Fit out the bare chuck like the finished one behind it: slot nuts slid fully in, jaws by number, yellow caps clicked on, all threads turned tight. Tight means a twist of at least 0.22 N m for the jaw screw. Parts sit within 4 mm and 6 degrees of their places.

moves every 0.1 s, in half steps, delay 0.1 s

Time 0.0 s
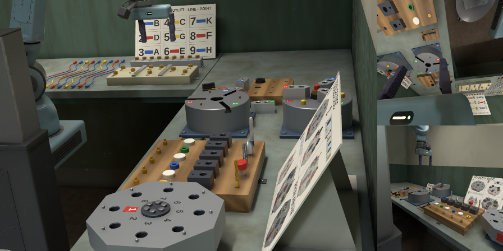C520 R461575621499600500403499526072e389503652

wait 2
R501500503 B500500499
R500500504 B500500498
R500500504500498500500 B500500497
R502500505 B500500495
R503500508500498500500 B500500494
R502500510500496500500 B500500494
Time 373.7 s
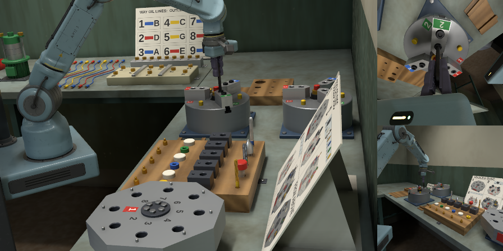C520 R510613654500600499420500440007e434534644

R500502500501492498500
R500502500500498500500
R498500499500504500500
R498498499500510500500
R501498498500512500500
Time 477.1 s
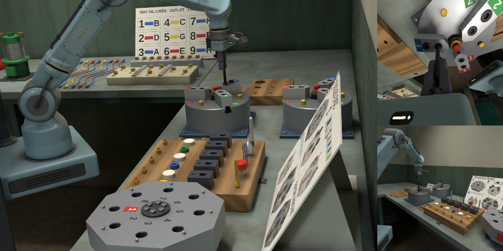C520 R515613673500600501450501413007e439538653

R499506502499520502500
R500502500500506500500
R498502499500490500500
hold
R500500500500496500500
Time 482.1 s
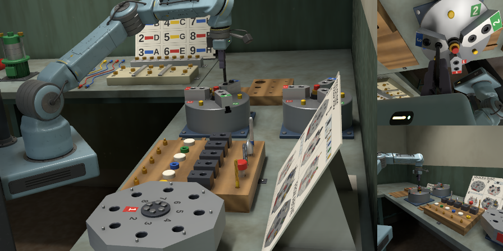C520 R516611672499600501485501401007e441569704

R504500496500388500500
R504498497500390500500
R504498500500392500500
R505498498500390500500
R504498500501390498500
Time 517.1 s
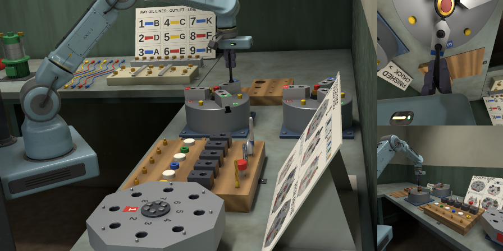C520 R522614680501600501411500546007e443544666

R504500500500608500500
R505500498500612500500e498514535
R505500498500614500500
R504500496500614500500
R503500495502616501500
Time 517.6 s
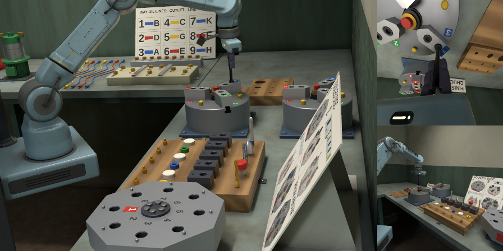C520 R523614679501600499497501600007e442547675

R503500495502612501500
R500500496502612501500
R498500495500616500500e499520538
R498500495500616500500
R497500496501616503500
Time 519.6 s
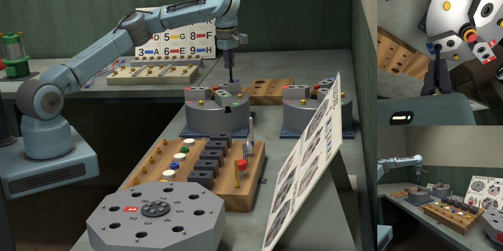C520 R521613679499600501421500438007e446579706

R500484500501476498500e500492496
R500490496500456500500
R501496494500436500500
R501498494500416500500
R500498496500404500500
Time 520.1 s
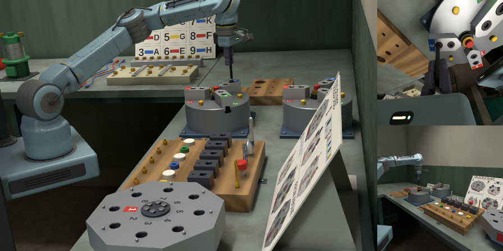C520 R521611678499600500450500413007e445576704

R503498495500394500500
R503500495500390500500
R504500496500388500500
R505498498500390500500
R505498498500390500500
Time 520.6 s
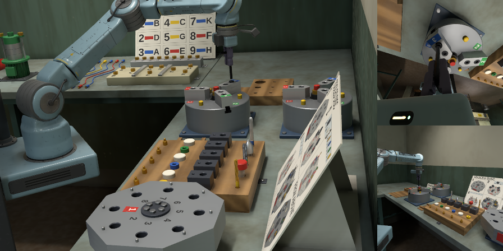C520 R522611677499600500548500412007e443564698

R504498500500390500500
R504498502500388500500
R505500503500388500500
R505500503500390500500
R504498504500390500500
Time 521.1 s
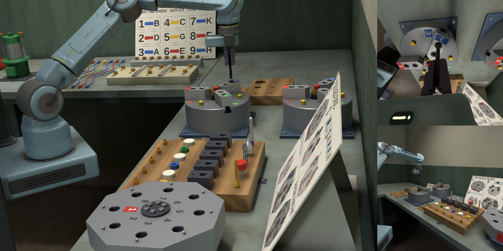C520 R523611678500600499600500499007e442555688

R502498505499390497500e498480477
R500498504499390497500
R500500504500388500500
R500500504500390500500
R499500506498390499500
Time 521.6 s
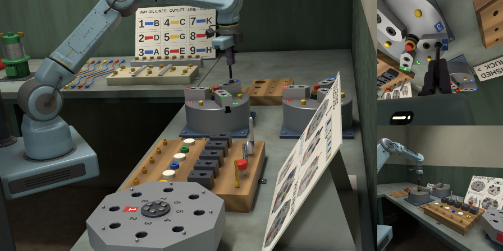C520 R524611679501600500540500592007e442549678

R497498505498392499500
R496500503500390500500
R496500503500388500500
R494498504498390499500e497490479
R495500502498390499500
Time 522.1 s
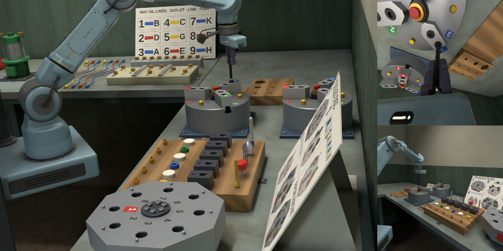C520 R523611680501600500449500586007e442546672

R494500499500388500500
R495500497500390500500
R495500497500388500500
R495498497500390500500
R496498496501396498500
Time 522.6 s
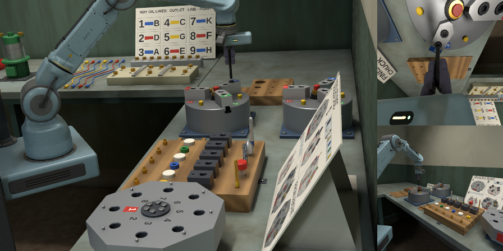C520 R521611680500600501400500497007e443544664

R497498496501412498500
R500500496500430500500
R499504497500456500500
R498508499500476500500
R500510500500490500500
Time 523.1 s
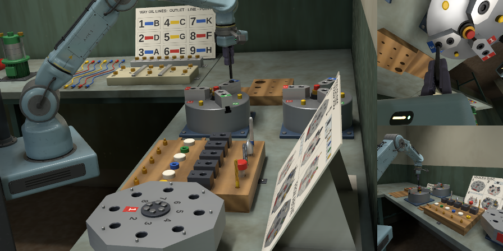C520 R521611679500600501422501437007e443543659

R502510501
R500508500500502500500
R500508500500504500500
R500508500500504500500
hold
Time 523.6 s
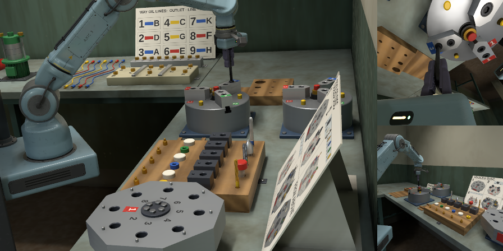C520 R521613679500600501423501436007e444543658

R500508500499502502500
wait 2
R500506500
R498504499
R499502497500498500500
R501502498500492500500
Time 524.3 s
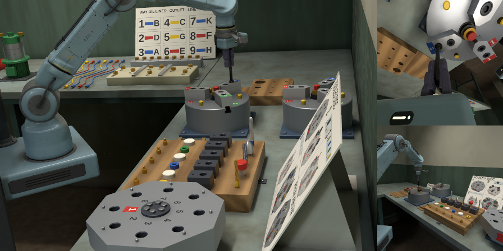C520 R521613679500600501423501436007e443543658

hold
R502500501500502500500
R501500503500508500500
R500500504500512500500
hold
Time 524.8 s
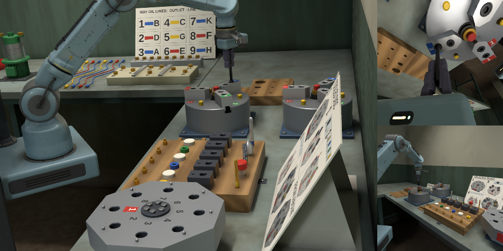C520 R521613679499600501421500438007e444544659

R499498502
R497498501501496498500
R498500499500492500500
R499500497502490501500
R504500497502492501500
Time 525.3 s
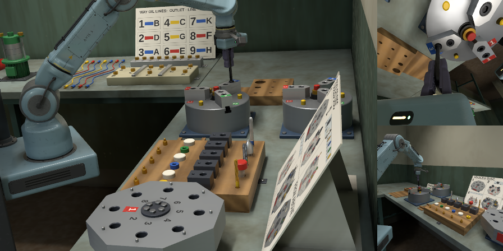C520 R521613679500600501424500435007e443543658

R503500499500500500500
R504500502498506499500
R503500504500510500500
R502500505501512498500e496498512
R500502504501504498500
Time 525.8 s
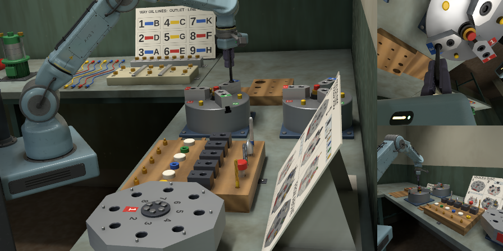C520 R521613679499600501420500440007e444544660

R499504502501494498500
R500506500
R500502500
R500500500500498500500
hold
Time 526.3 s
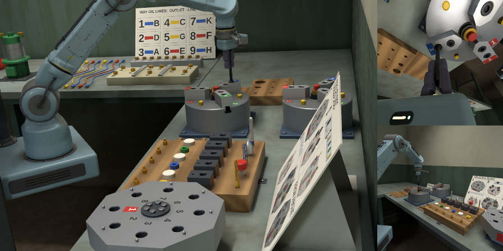C520 R521614679500600501422500437007e444543659

hold
R500500500500514500500
R501500503500536500500
R503500504500564500500
R503500504500588500500
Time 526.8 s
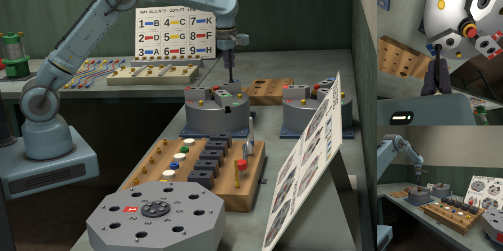C520 R521614679500600501408500460007e443544661

R503500504501602498500
R504500504500606500500
R505500503500610500500
R506502501500612500500
R504502500500612500500
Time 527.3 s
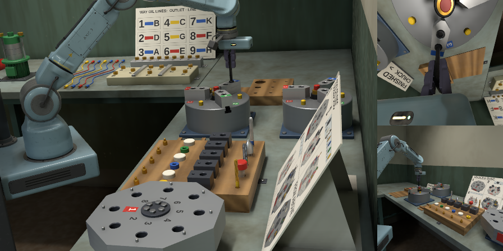C520 R522614680501600501418500557007e442545668

R505502498500612500500e500512536
R505502498500612500500
R504500497501612503500
R504500496501614503500
R503500495500610500500
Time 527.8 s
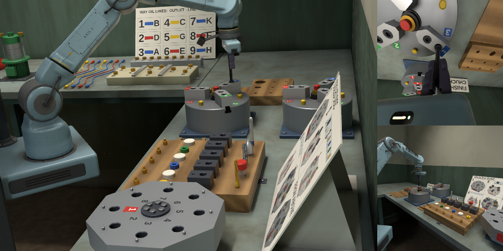C520 R523614679501600500500500600007e442547675

R500500496500612500500
R500500496502612501500e501520534
R500500496501612503500
R497502496501610503500
R497502496502612501500
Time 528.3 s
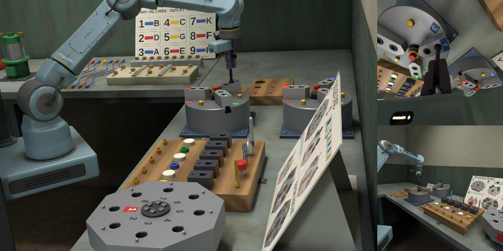C520 R524614678500600499588501548007e442552684

R495502497502612501500
R495502497500614500500
R494502499500614500500e499530538
R495502502502612501500
R495502502502612501500
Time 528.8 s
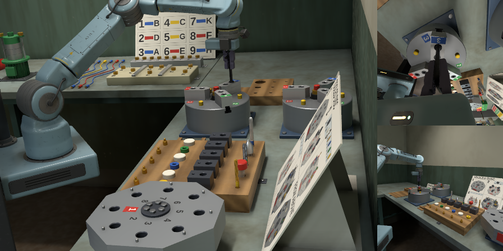C520 R522614677499600499578500437007e442560694

R496502503502612501500
R496502504501612498500
R497502505501612498500e503542535
R497500505501612498500
R499502506500610500500
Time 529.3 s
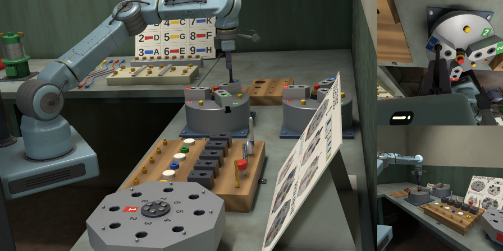C520 R521614678499600500482500402007e444571702

R499502506500610500500
R502502505501594498500
R502502505501570498500e509542513
R501496503500544500500
R502488501500512500500e507514499
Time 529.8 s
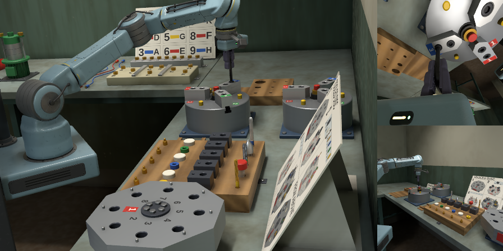C520 R521614679499600500420500440007e446580706

R500484500501484498500
R501490498501462498500
R500494496500442500500
R501496494500422500500
R501498494500408500500
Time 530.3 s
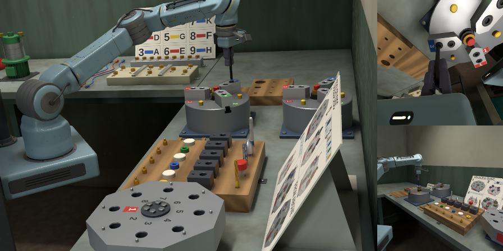C520 R521611679500600501443500418007e446578705

R501500494500396500500
R503500495500390500500
R503498495498390499500
R504498497500388500500
R504498500500390500500
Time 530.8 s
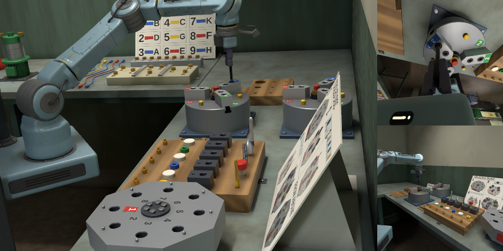C520 R522611677499600500548500412007e443563697

R505498498500390500500
R504498500500390500500
R506498501500390500500
R505500503500390500500
R503500504500390500500e499480475
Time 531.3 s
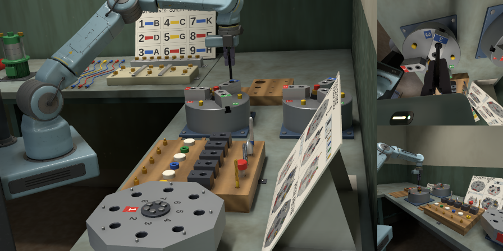C520 R523611677499600499599500489007e442556689

R503498504501390498500
R502500505498390499500
R500498504498390499500
R499500506500390500500
R500498504500388500500
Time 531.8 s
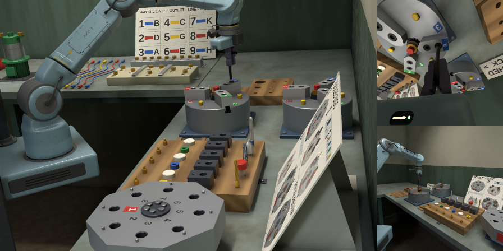C520 R523611679500600500550500586007e442549680

R498500504498388499500
R497498505498388499500
R496500504500390500500e498490477
R496500503500390500500
R495500502500390500500
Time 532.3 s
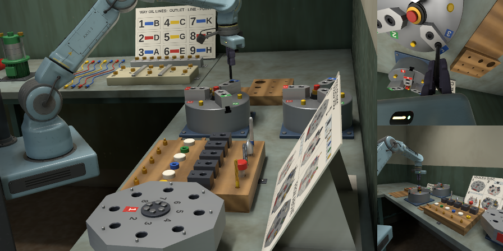C520 R523611680501600500449500586007e442546672

R494500499500388500500
R494500499501390498500
R494498499501390498500
R495498497498388499500
R496500496498392499500
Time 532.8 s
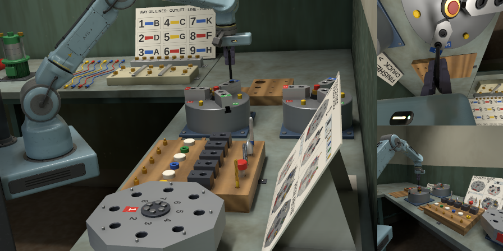C520 R521611680501600501400500508007e442544665

R497500496500404500500
R499500497500426500500
R499502497500448500500
R499506497500472500500
R500508500500488500500
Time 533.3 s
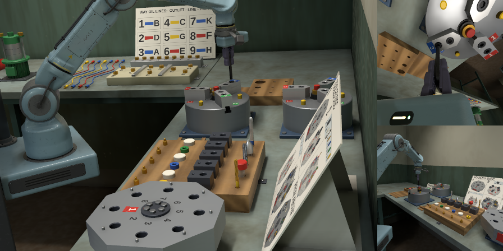C520 R521612679500600501420501440007e443543659

R500510500500496500500
R500510500
R500508500500504500500
R500506500500506500500
R500504500
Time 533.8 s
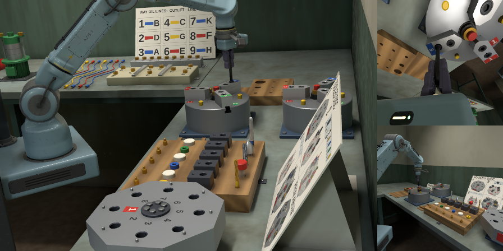C520 R521614679500600501420500440007e444543659

hold
hold
R501500503500522500500
R501498503500548500500e496502521
R503500504500574500500
R503500504500594500500
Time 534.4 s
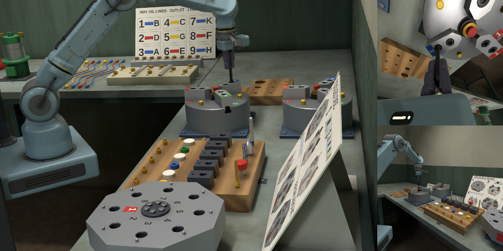C520 R521614679500600501411500455007e443544661

R504500504500606500500
R505500503500610500500
R505500503500612500500
R506500501500610500500
R504500500500612500500
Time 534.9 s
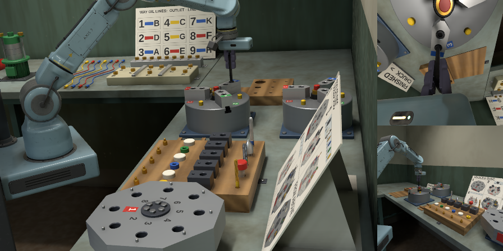C520 R522614680501600501413500549007e443545668

R505500498500612500500e498512535
R504500497500610500500
R504500497499610502500
R503500495502610501500
R503500495502612501500
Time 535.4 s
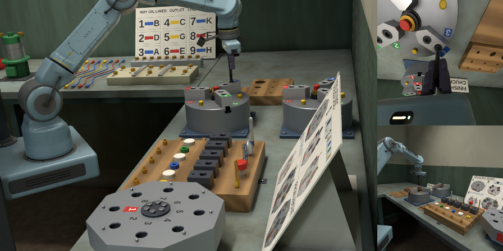C520 R523614679501600499500501600007e442548677

R500500496501612503500
R500500496499612502500e501520534
R497500496500612500500
R497500496502610501500
R497500496502612501500
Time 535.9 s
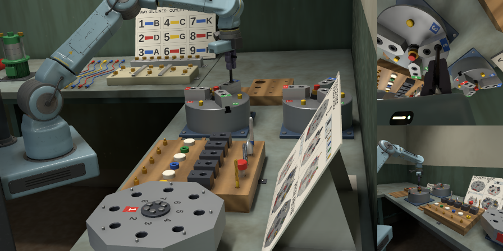C520 R524614678500600498587500549007e442553685

R495500497502612501500e500526536
R494500499500610500500
R496502500500610500500
R495502502502612501500
R495502502503612499500
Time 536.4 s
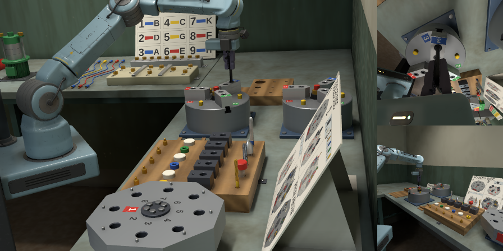C520 R522614677499600499579500439007e443561695

R496502504501612498500
R496502504501612498500e504544533
R497502505503610499500
R499502506500610500500
R499502506500606500500
